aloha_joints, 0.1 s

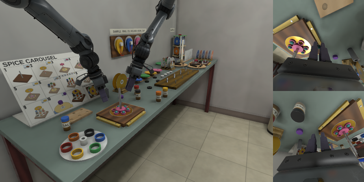R joints 56 48 -123 117 -9 -39 74, 276 -129 870, 24 34 -91, -77 63 3, 18. L joints 70 11 -125 88 -41 -8 41, 329 5 845, -13 -20 -97, 84 -55 1, 12. Torso joints 593. Base. Camera -258 527 1164, 55 -76 -35, -81 -58 -3
[1.220, 0.187, -2.184, 1.528, -0.708, -0.142, 0.718, 0.12, 0.984, 0.845, -2.141, 2.036, -0.161, -0.676, 1.284, 0.19, 0.593, 0.000, 0.000, 0.000]

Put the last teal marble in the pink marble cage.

[1.203, 0.238, -2.170, 1.651, -0.747, -0.208, 0.638, 0.00, 1.079, 0.970, -2.173, 2.002, -0.150, -0.432, 1.111, 0.19, 0.592, 0.000, 0.000, 0.000]
